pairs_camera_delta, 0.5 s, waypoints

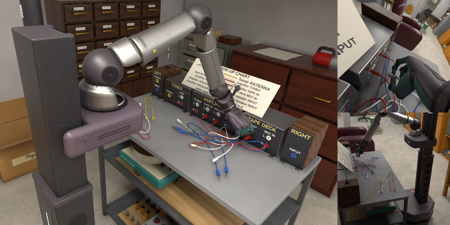R 324 97 1212, 12 78 61, 70 37 -61, 1, tips 18 35 106, 23 55 109, 6 46 62, -10 43 56, -22 42 51. Base. Camera 697, 6 -89 -46

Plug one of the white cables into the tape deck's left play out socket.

position x=+10 y=+4 z=+8 rotation rx=-0.1 ry=+0.6 rz=+0.1 grip=-1 thumb thumb_x=+1 thumb_y=+8 thumb_z=-4 index index_x=-3 index_y=-8 index_z=-4 middle middle_x=+0 middle_y=+0 middle_z=+0 ring ring_x=+0 ring_y=+0 ring_z=+0 little little_x=+0 little_y=+0 little_z=+0 | base forward=+0 left=+0 turn_left=+0.0
